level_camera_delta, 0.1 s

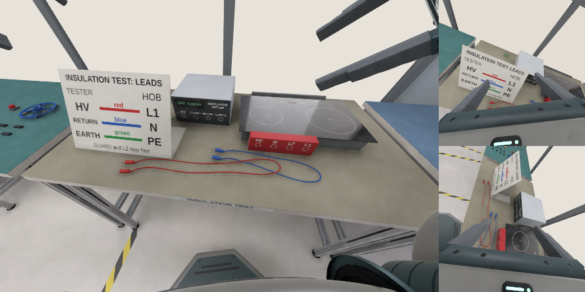R 205 86 323, -61 66 44, 23 -38 90, 128. L -320 29 319, 13 63 77, 89 -41 18, 128. Base. Camera 455, 0 73 69, 100 0 0

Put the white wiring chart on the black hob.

R501501501500500500500 L501500501500500500500 B505552457
